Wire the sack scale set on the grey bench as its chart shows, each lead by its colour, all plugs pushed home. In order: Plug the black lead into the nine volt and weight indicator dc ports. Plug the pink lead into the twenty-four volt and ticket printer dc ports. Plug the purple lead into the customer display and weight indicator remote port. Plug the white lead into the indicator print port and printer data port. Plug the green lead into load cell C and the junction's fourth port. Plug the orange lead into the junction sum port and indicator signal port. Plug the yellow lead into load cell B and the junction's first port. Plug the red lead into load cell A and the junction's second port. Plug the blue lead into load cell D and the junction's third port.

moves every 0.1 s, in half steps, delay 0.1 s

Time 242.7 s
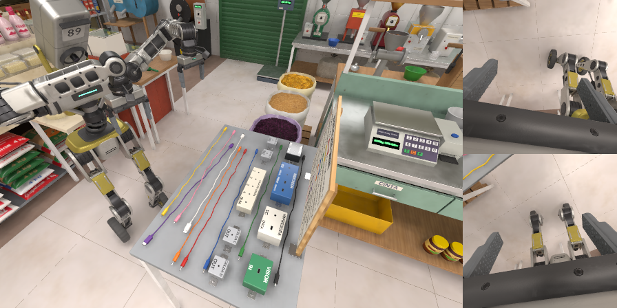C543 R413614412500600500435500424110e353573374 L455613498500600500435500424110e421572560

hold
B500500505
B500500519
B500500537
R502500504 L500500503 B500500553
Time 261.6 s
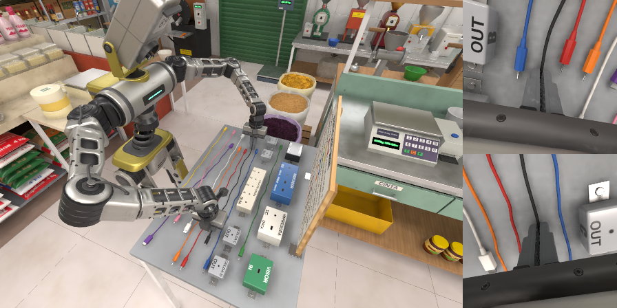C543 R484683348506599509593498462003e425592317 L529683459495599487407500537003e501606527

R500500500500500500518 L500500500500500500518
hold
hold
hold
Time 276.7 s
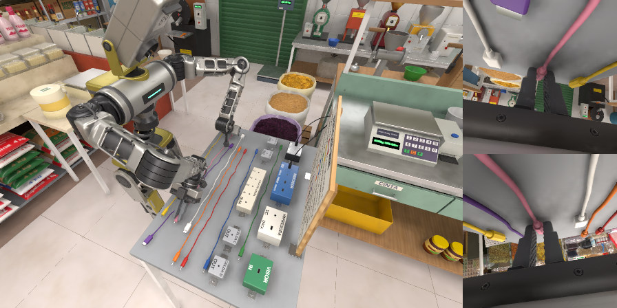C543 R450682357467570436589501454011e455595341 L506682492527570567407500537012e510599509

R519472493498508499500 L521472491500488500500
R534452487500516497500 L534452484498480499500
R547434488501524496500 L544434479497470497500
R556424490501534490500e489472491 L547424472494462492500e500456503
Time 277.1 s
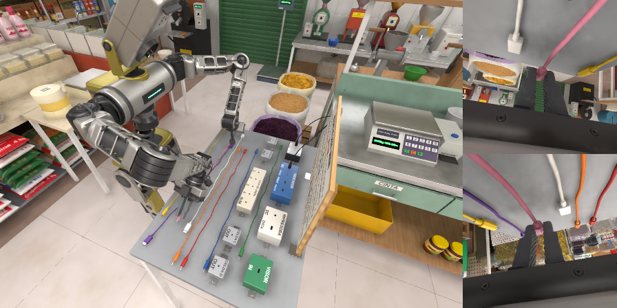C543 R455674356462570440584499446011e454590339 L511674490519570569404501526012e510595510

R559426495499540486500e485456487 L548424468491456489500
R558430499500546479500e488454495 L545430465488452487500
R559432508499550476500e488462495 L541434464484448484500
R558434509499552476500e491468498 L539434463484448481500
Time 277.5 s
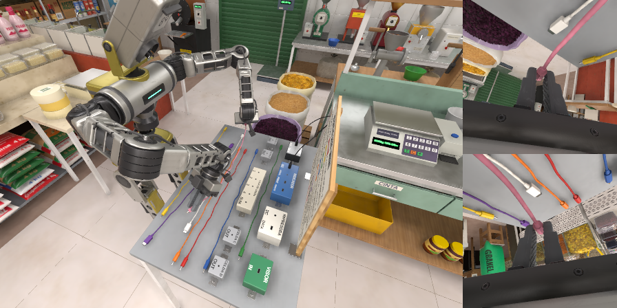C543 R469657355454576455559489420011e450579336 L522657482500576565401511487012e510586511

R558436509499550476500e493468502 L539436463483450480500e498460493
R560440509499548473500 L542440462481454479500e496454492
R563442509500544469500 L544442461477456478500e494462498
R567446507501536462500 L548448459472464474500
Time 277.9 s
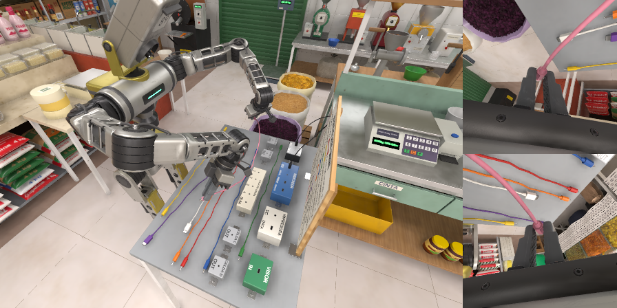C543 R481645357455584470528481406011e449574336 L530645474491584554413520455012e510579510

R569452506499530455500 L551452459469470469500
R571456505500524450500 L553454459466476463500
R573458504500520448500 L555456457464480462500
R574456502498520446500 L556458456463482461500
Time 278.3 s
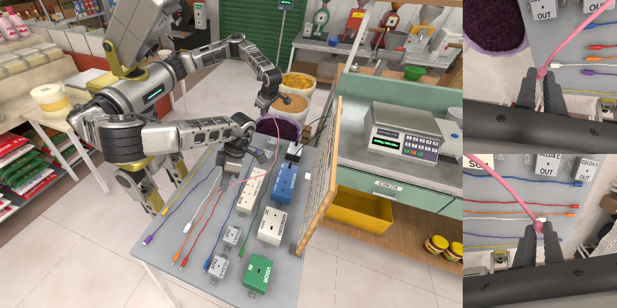C543 R498633358485596477496476403011e445567335 L542633464506596527432524430012e507574513

R576456504498518446500e483472499 L556458456463482461500
R577458502498518446500e484474500 L557458457463482461500
R577466499500516445500 L560464457463482461500
R580490495501512446500 L566488456461484462500
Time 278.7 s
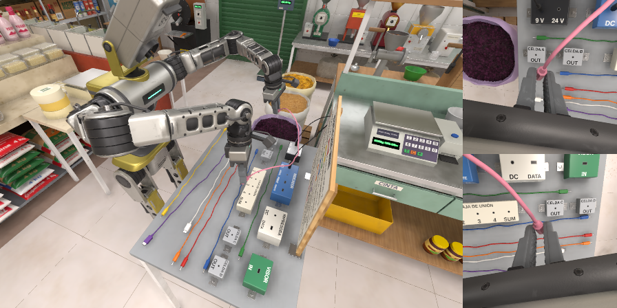C543 R512625358516596476477480405011e442562335 L553625456529596506448521417012e506574517

R586516491503506447500 L572518459461488462500
R590550487503500447500 L579552462463492463500
R587574484504496449500e512552486 L579576465463494466500
R570586486504494459500 L564588471469498471500
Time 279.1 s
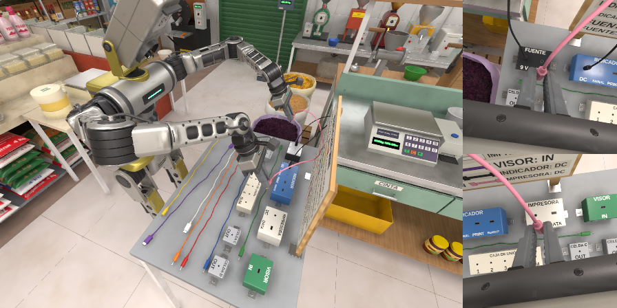C543 R533633355554581477467495406011e443570332 L571633446556581481460506409012e506582519

R550586490502494470500 L547590479478500479500
R528586495501496483500 L526592491489500488500
R510584498e506536500 L511592496494500495500e507538485
R501576498e513542506 L501586498498500499500
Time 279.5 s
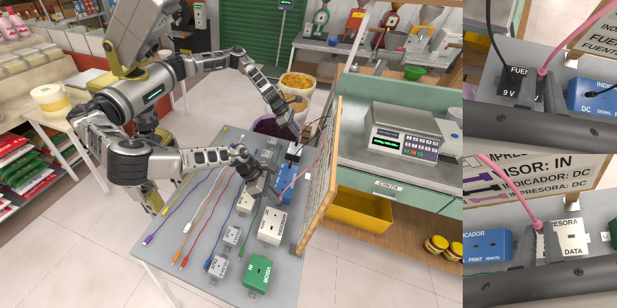C543 R540649354566572479470501405011e446580332 L578650443564572473461500408012e507591518

R500566500e512546505 L499576502
R498550499e507534504 L497556500
R500530500 L499536502
R499514502 L499516502
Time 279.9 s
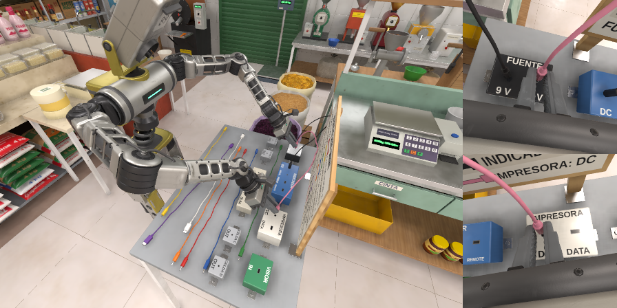C543 R540661354566572479470500405011e448588333 L578664442564572473461500408012e508597515

R499504502
L500500500
hold
hold
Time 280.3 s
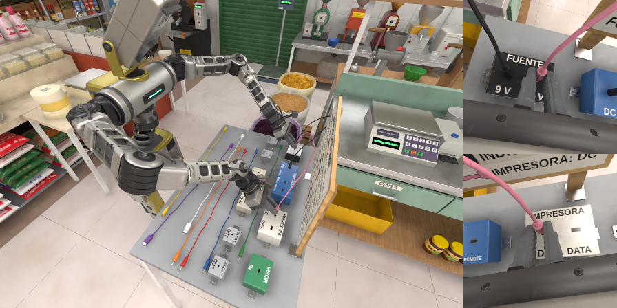C543 R540662354566572479470500405011e449589333 L578665443564572473461500408012e509598515

R500502500 L500504500
R500506500 L500508500
R500510500 L500510500
R500510500 L498508499
R500512500 L498510499
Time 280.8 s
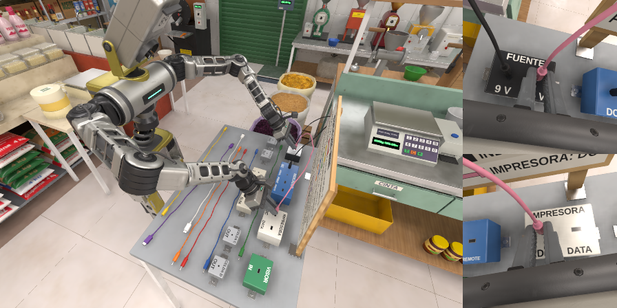C543 R540663354566572479470500405011e449590333 L578667443564572473461500408012e509599514

R500512500 L500512500
R501514498 L500514500
R498516499 L499516502
R498514499500500500500 L499516502
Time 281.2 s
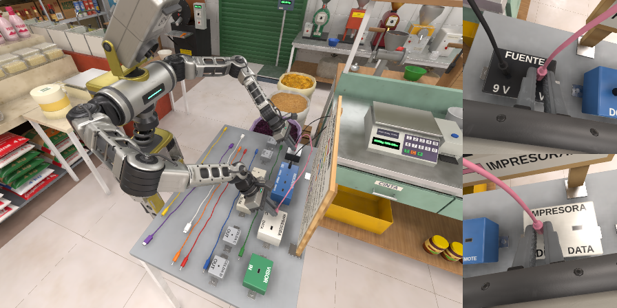C543 R540666354566572479470500405011e449592334 L578668443564572473461500408012e509600514

hold
hold
R501518498 L499518502
R501524498 L499524502
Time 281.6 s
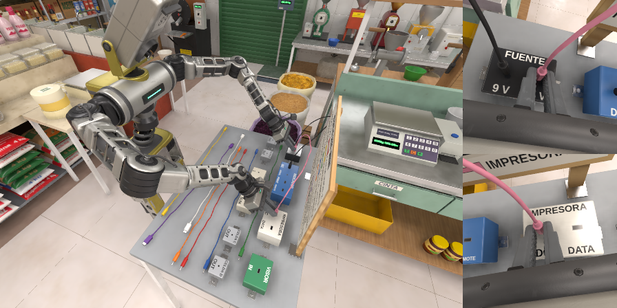C543 R540666354567571479470500405011e449592333 L578669443565571472461500408012e509600514

R501530498 L500530500
R501534498 L500534500
L499532502
hold
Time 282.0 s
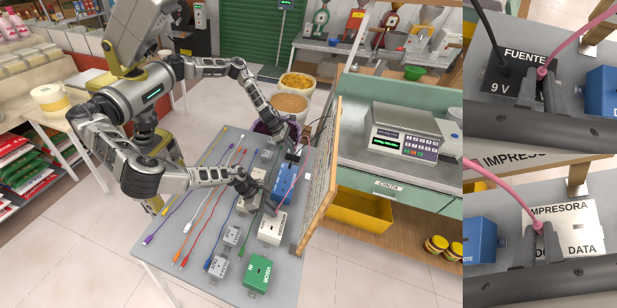C543 R540667354568570479470500405012e449594334 L578670443565570472461500408012e508602513

hold
R498516499 L499516502
R498508499500500506515 L499508502503500505515
R498506499e505492504 L499506502
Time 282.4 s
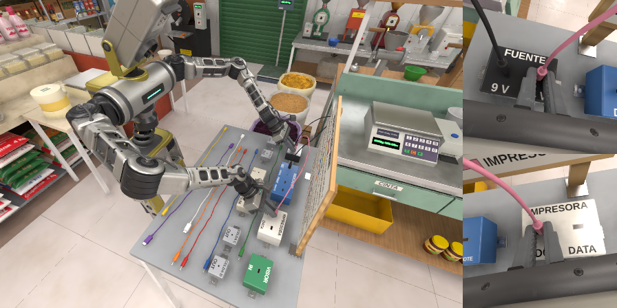C543 R540668354567571479470500405020e449594333 L578671443565571473461500408024e508602514

Re506494505
hold
R499496502 L500498500
R492486504 L492488504e499488504
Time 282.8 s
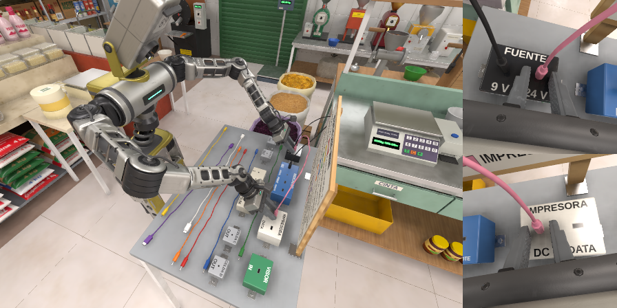C543 R540668354566572479470500405026e449593334 L578671443564572473461501408027e509602514

R481476504 L482476509e493480520
R464460506500498500500 L466458513501502498500e488474532
R445452509497496503500 L450450518506506500500
R425456505493488515500 L438452518516514503500
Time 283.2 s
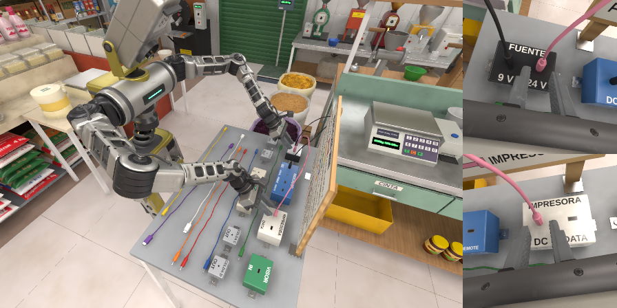C543 R533660355566572479471499404026e445586329 L571663445564572473459502409027e506596520

R405474498487482528503e456446471 L428470520529524509500
R393496488484474541500e454456471 L422490518544534513500
R382514481481468550500e454470474 L420506517553540518500
R378522478480466554500e455486475 L418514517557544519500
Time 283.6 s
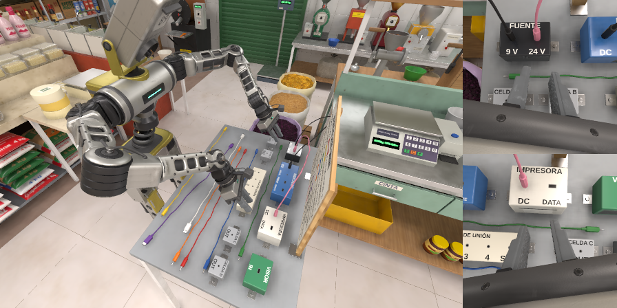C543 R510658354548585481492483402029e435577323 L555659450552584483439522424027e504589524

R375522478479466556500e461496478 L418514520558546521500
R375520478479466556500e467504480 L418512520558546521500
R374520475479464556500e472506484 L418514520558544521500
R376522473479464558500e478518486 L419518521558544521500
